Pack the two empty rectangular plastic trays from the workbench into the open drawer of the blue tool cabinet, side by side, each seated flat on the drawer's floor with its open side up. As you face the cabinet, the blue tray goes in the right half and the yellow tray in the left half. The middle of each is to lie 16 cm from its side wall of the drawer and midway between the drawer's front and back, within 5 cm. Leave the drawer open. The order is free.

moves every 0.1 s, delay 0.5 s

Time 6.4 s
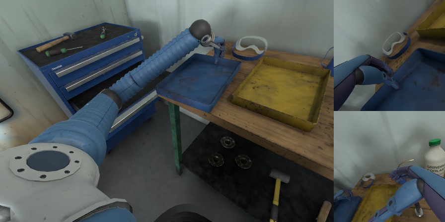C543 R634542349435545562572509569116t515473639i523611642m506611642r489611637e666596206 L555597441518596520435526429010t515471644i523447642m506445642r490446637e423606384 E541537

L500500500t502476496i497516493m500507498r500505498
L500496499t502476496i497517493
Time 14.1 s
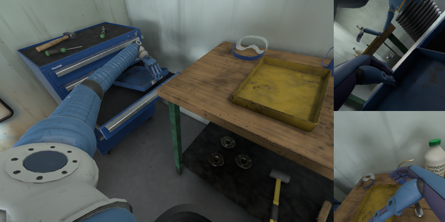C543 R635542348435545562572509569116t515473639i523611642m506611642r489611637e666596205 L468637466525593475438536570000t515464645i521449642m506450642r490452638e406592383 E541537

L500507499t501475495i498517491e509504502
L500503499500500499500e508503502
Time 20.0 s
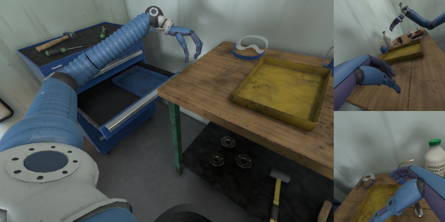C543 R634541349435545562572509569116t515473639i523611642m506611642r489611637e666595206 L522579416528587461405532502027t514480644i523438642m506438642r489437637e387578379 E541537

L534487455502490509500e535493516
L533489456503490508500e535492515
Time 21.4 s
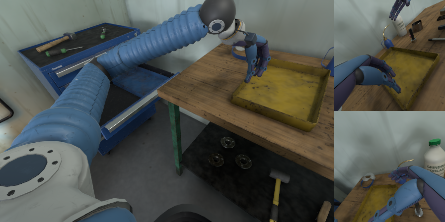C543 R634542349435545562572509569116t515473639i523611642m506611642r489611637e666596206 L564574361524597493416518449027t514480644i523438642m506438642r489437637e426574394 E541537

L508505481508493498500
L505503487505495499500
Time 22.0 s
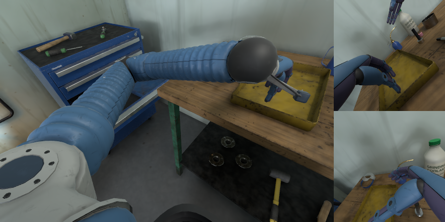C543 R634541349435545562572509569116t515473639i523611642m506611642r489611637e666595206 L573580345530592525432539437027t514480644i523438642m506438642r489437637e454577396 E541537

hold
hold
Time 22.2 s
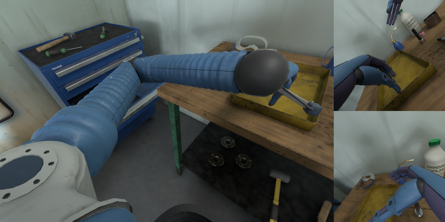C543 R634542349435545562572509569116t515473639i523611642m506611642r489611637e665595206 L574581343530591528435541436027t514480644i523438642m506438642r489437637e458578396 E541537

hold
L498499501
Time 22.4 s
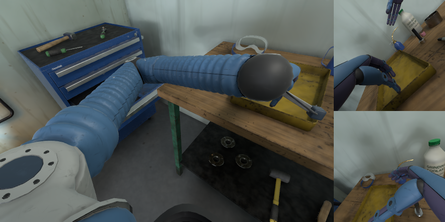C543 R634542349435545562572509569116t515473639i523611642m506611642r489611637e666595206 L574581343530591529435542436027t514480644i523438642m506438642r489437637e459578396 E541537

hold
L498499501
hold
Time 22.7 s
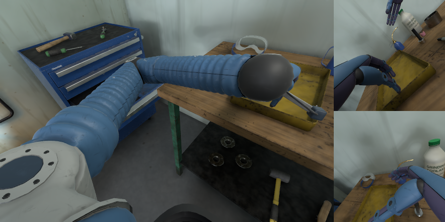C543 R634542349435545562572509569116t515473639i523611642m506611642r489611637e666595206 L574581343530591529435542436027t514480644i523438642m506438642r489437637e458578396 E541537

hold
hold
R499499499 L499499499
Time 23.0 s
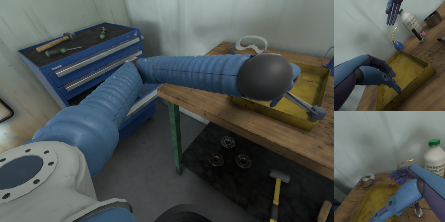C543 R634542349435545562572509569116t515473639i523611642m506611642r489611637e666596206 L574581343530591529435542436027t514480644i523438642m506438642r489437637e458578396 E541537

Re498501499 Le497498499
R499499500 L499500500
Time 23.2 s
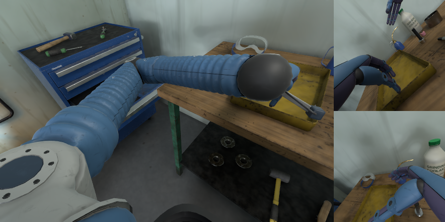C543 R634542349435545562572509569116t515473639i523611642m506611642r489611637e666595206 L574581343530591529435542436027t514480644i523438642m506438642r489437637e458578396 E541537

Re496496497 Le494495498
R499501500e496496494 Le493495497
Re495492493 Le492491496
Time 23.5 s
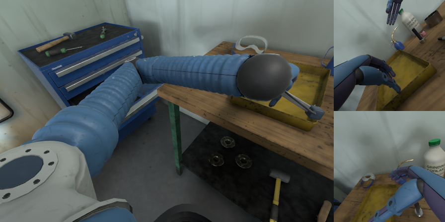C543 R634542349435545562572509569116t515473639i523611642m506611642r489611637e666596206 L574581343530591529435542436027t514480644i523438642m506438642r489437637e458578396 E541537

Re494494492 Le491493495
Re494492493 Le491491495
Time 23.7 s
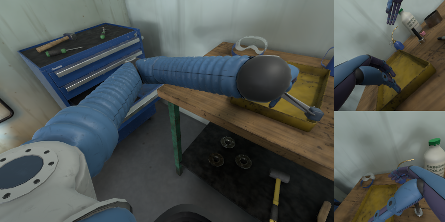C543 R634543349435545562572509569116t515473639i523611642m506611642r489611637e665596206 L574582343530591529435542436027t514480644i523438642m506438642r489437637e457578396 E541537

Re494491492 Le491491495
Re494491492 Le491491495
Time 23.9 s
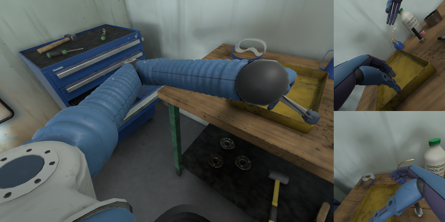C543 R635545350435545562572509569116t515473639i523611642m506611642r489611637e666597205 L575585344530591529435542436027t514480644i523438642m506438642r489437637e457579396 E541537

Re493490492 Le492490495
Re493490492 Le492490494
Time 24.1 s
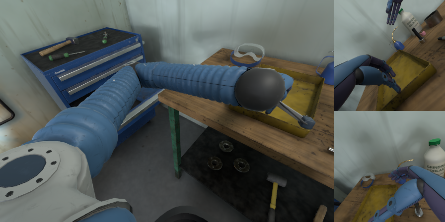C542 R636549351435545562572509569116t515473639i523611642m506611642r489611637e666599205 L576589345530591529435542436027t514480644i523438642m506438642r489437637e457581397 E541537

Re493489492 Le492489494
Re493489493 Le492489495
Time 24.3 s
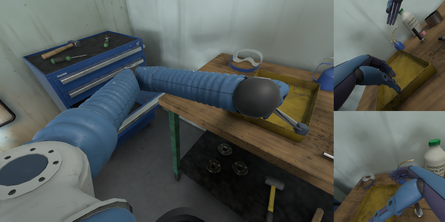C541 R638554352436545562572509569116t515473639i523611642m506611642r489611637e666602204 L577593347530591529435542437027t514480644i523438642m506438642r489437637e456583397 E541537

Re494489493 Le492489495
R498499499e494489494 L499499499e493489495
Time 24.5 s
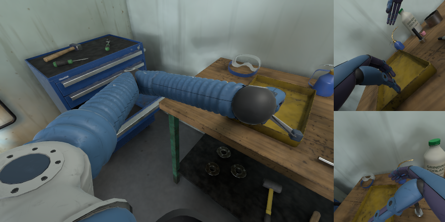C541 R639558353436545562572509569116t515473639i523611642m506611642r489611637e666604203 L578598348530591529435542437027t514480644i523438642m506438642r489437637e456585397 E541537

R498498499e494489494 Le493489495
Re494489494 Le494488495
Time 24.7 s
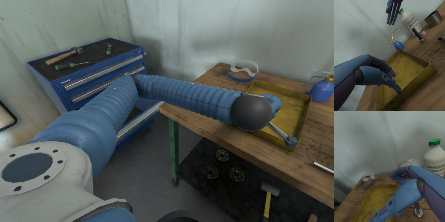C540 R640563354436545562572509569116t515473639i523611642m506611642r489611637e665606202 L579603349530591529435542437027t514480644i523438642m506438642r489437637e455588397 E541537

Re494489494 Le494488495
R499498500e494489495 L499498500e494489496
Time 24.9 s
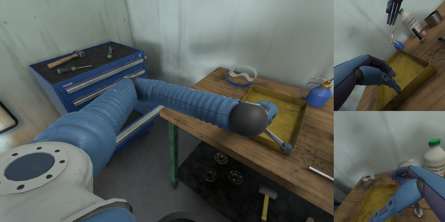C540 R641568355436545562572509569116t515473639i523611642m506611642r489611637e665608202 L580607350530591529435542437027t514480644i523438642m506438642r489437637e455590398 E541537

Re495492497 Le496491496
Re497495498 Le497494497
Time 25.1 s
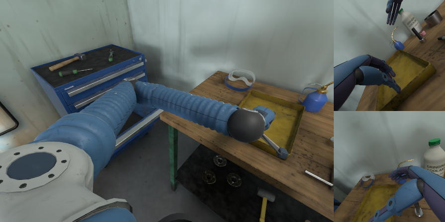C539 R642572356436545562572509569116t515473639i523611642m506611642r489611637e665610201 L581612351530591529435542437027t514480644i523438642m506438642r489437637e454592397 E541537

R499498500 L499498500
Re499498501 Le499499499
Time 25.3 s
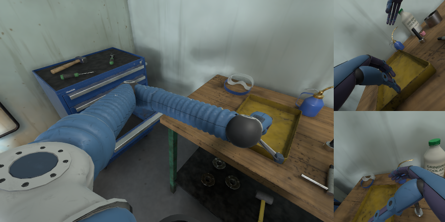C539 R642577357436545562572509569116t515473639i523611642m506611642r489611637e664612200 L582616352530591529435542437027t514480644i523438642m506438642r489437637e454593397 E541537

R499497499
hold
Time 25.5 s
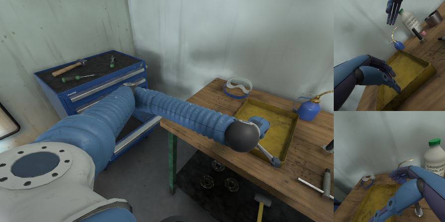C538 R643581358436545562572509569116t515473639i523611642m506611642r489611637e664614200 L583620352530591529435542437027t514480644i523438642m506438642r489437637e453595397 E541537

hold
hold
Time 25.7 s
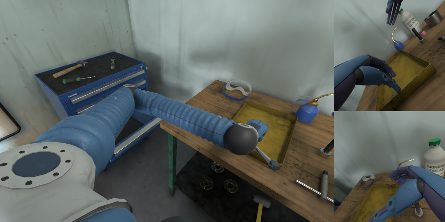C538 R643582358436545562572509569116t515473639i523611642m506611642r489611637e664614199 L583622353530591529435542437027t514480644i523438642m506438642r489437637e453596397 E541537

hold
L498502500
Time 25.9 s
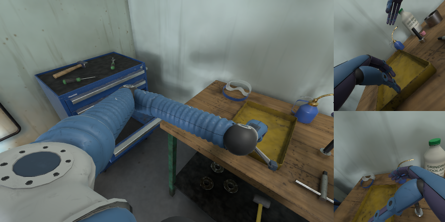C538 R643583358436545562572509569116t515473639i523611642m506611642r489611637e664614199 L583622353530591529435542437027t514480644i523438642m506438642r489437637e453596397 E541537

L498508500t500498500i500502500m500501501r500502500
L497515501m500500501
